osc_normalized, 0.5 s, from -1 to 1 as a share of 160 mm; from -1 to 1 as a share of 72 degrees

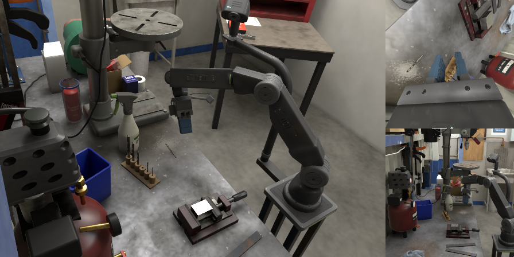R 289 -347 156, 10 60 -80, 34 73 59, 25. Camera 778 350 839, -47 -63 -62, -85 52 11

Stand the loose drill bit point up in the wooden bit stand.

[0.021, -0.424, -0.509, 0.029, 0.470, -0.566, 0.48]
